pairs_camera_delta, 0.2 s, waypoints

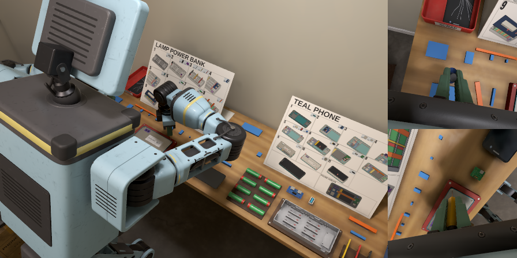R -99 8 1315, 1 66 75, 13 74 -66, 13. L -377 -146 1463, 26 34 90, 81 43 -39, 10. Base. Camera 1075, -1 -67 -75

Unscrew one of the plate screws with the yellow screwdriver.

R: position x=+1 y=+3 z=+2 rotation rx=-0.3 ry=-18.2 rz=-20.4 grip=-13 | L: position x=+0 y=+0 z=-1 grip=-10 | base forward=+0 left=+0 turn_left=+0.0
